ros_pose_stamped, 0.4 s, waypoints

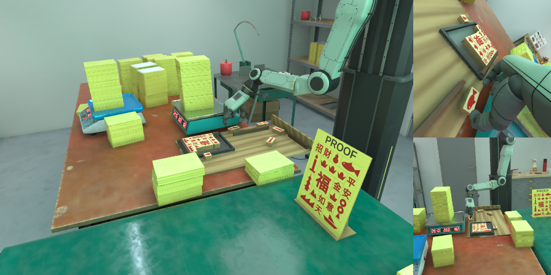R 257 -476 843, -2 -21 -98, 100 -10 0, 42, tips 19 14 143, 19 98 144, 8 52 89, -13 48 79. Base. Camera 1111 614 1439, -48 -76 -44, -83 55 -4
pose: {position: {x: 0.2573, y: -0.4757, z: 0.8428}, orientation: {x: 0.736, y: 0.668, z: -0.078, w: 0.073}}
gripper: {position: 0.0416}
thumb: {thumb_x: 0.0193, thumb_y: 0.0143, thumb_z: 0.1428}
index: {index_x: 0.0194, index_y: 0.0979, index_z: 0.1441}
middle: {middle_x: 0.0083, middle_y: 0.0522, middle_z: 0.0892}
ring: {ring_x: -0.0133, ring_y: 0.0480, ring_z: 0.0792}
base: {forward: 0.0000, left: 0.0000, turn_left: 0.000}

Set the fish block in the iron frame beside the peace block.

pose: {position: {x: 0.2544, y: -0.4755, z: 0.8060}, orientation: {x: 0.724, y: 0.682, z: -0.075, w: 0.071}}
gripper: {position: 0.0418}
thumb: {thumb_x: 0.0192, thumb_y: 0.0143, thumb_z: 0.1428}
middle: {middle_x: 0.0083, middle_y: 0.0522, middle_z: 0.0893}
ring: {ring_x: -0.0133, ring_y: 0.0480, ring_z: 0.0793}
